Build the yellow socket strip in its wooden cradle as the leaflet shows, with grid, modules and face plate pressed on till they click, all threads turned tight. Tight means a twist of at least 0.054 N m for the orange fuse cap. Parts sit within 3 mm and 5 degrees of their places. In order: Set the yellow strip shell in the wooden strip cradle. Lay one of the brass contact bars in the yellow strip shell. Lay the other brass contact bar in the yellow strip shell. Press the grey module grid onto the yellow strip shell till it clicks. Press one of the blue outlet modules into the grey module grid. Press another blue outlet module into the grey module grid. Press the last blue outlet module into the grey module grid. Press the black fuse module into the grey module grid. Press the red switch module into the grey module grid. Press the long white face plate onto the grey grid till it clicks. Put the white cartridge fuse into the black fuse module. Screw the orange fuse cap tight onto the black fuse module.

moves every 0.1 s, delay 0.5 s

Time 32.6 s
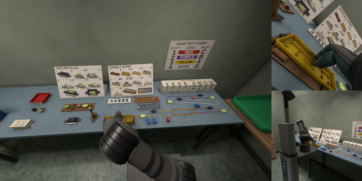C542 R464669358499599517494483598000t513532605i514545606m505536562e486567277

hold
hold
hold
R501500501
hold
hold
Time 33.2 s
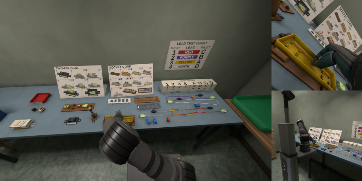C542 R464669358499599517494483598000t513532605i514545605m505536559e486567277

R501499501
hold
hold
hold
hold
Rt500503499i500498500m500500499
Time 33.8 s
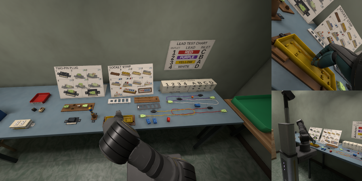C542 R464669358499599517494483598000t513532605i514545605m505536559e486567277

Rt500501500i500499500
Rt500499500i500501500m500500501
Rt500498500m500500501
Rt500498500i500502500
Ri500501500
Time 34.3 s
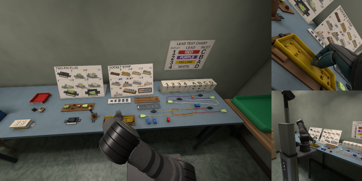C542 R464669358499599517494483598000t513532605i514546606m505536559e486567277

Ri500501500
Ri500501500m500500501
R501499499
R501498499
R501497500
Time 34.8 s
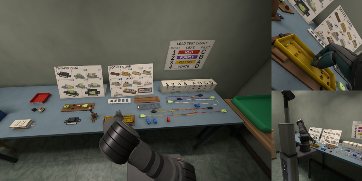C542 R464669358499599517494483598000t513530605i514547606m505536559e486567277

R501495500m500500501
R501494500
R501491500m500500502
R501488500
R501485501
R500485500t500501500
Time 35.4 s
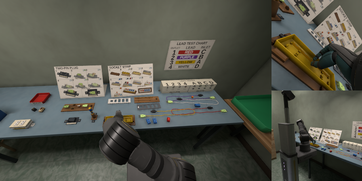C542 R464668358499599517494483598000t513530605i514548606m505536561e486567277

R501489501
hold
hold
hold
hold
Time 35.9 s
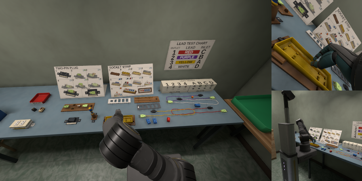C542 R464664358499599517494483598000t513530605i514548606m505536562e488565274

hold
R505496505t500498500i500502500
R510492511499500500500t500495500i499505500
R521490523497500500500
R531491535496500500500
R540495545494500500500e523497539
R544498550493500500500e541494555
R547499553493500500500
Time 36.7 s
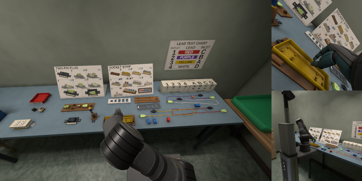C542 R465662358499599517494483598000t513530605i514549606m505536562e489563274

R548497555493500500500
R549497555494499499500
R549496555493499500500
R549497554493499500500
R549498555493500500500
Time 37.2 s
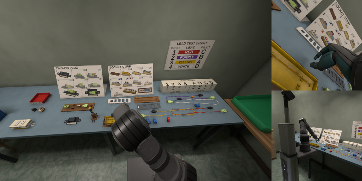C542 R478660373500600509494491599006t513526605i513553606m505536562e501561291

R549499554493500500500
R548500552494500500500
R543505546495499500500
R536510539496499500500
R525513527497500500500
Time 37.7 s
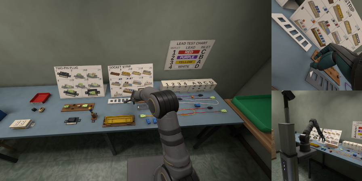C542 R497660395501600500494500600006t513526605i513553606m505536562e528568312

R515513516
R508509507
R504505503500500500500
hold
hold
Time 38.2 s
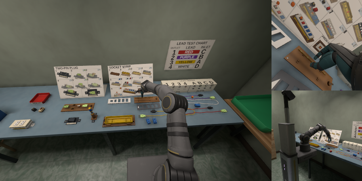C542 R514661414501600491493509599006t513526605i513553606m505536562e540587322

R500499500
hold
hold
hold
hold
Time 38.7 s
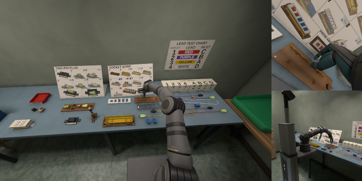C542 R517665416501599490494510599006t513526605i513553606m505536562e540590323

hold
hold
hold
R499499500
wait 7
R501503499
R501508499
R501514498
R501517499
R501515499
R501510499
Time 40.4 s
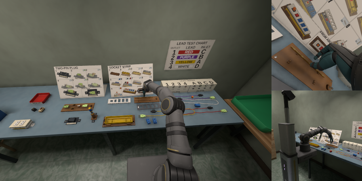C542 R517664417501599490494510599006t513526605i513553606m505536562e540590323

hold
hold
hold
hold
hold
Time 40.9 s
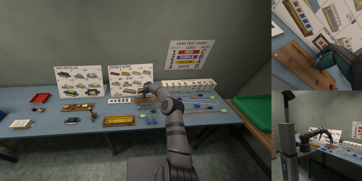C542 R517670416501599490494510599006t513526605i513553606m505536562e540593324

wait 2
Rt500507500i501494500
hold
Ri501493500
Rt500506499i501493499
Rt500503499i500496499
Rt500504498i500496498m500500498
hold
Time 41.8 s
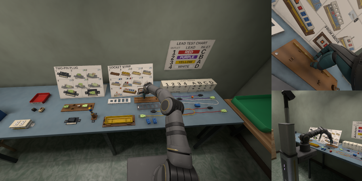C542 R517671416501599490494510599000t513531605i514548606m505536562e540593324

Rm500500497
hold
Rm500500498
hold
R501498500
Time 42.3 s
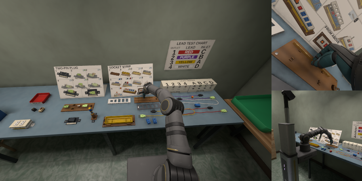C542 R517671416501599490494510599000t512532604i514546605m505536561e540593324

R500495499
R498487497
R495479494
R488473486
R481473476
R472479465
R466487457
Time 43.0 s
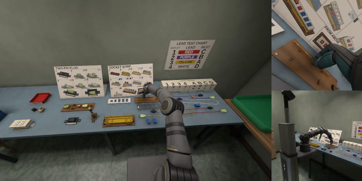C542 R517670416501599490494510599000t512533604i514546605m505536559e540592324

R461494452
R460498450
R459499449
R459500449e470473476
R459500449
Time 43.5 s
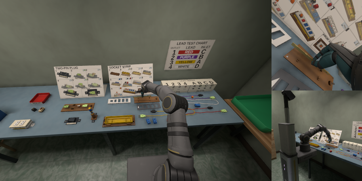C542 R510661408501600490494510599000t512533604i514546605m505536559e539578318

R459500450
R459499450
R459499450
R459500450
R459501451
